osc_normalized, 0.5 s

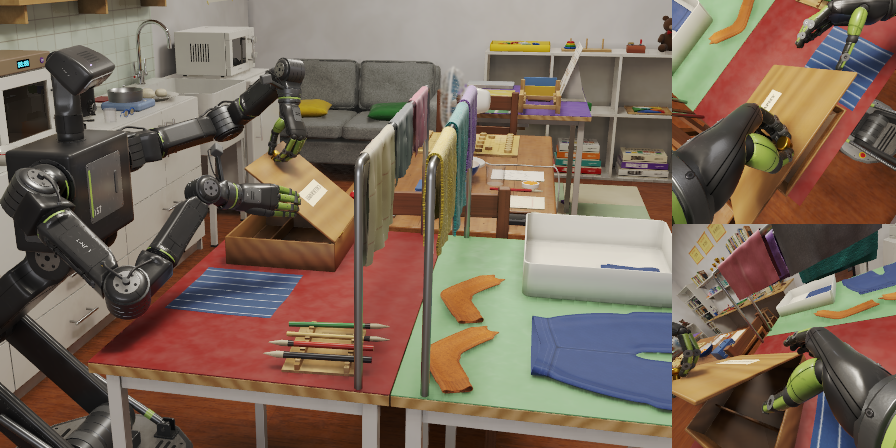R 485 116 976, 3 91 -42, 100 1 9, 96, tips 15 -9 124, 21 102 125, 4 102 125, -12 103 122, -28 101 104. L 426 321 1038, -53 0 -85, -77 42 48, 11, tips 15 -35 123, 21 -62 126, 4 -60 125, -12 -56 122, -27 -57 109. Base. Camera 1073 -1753 1527, -22 93 -30, 97 22 -1

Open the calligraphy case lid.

[-0.004, 0.127, -0.008, 0.000, 0.000, 0.000, -1.00, 0.000, 0.000, 0.000, 0.000, 0.000, 0.000, 0.000, 0.000, 0.000, 0.000, 0.000, 0.000, 0.000, 0.000, 0.000, 0.000, 0.000, 0.000, 0.000, 0.000, 0.000, 1.00, 0.000, 0.010, 0.007, -0.001, -0.005, 0.006, 0.000, 0.000, 0.000, 0.000, 0.000, 0.000, 0.000, 0.000, 0.000, 0.000, 0.000, 0.000]
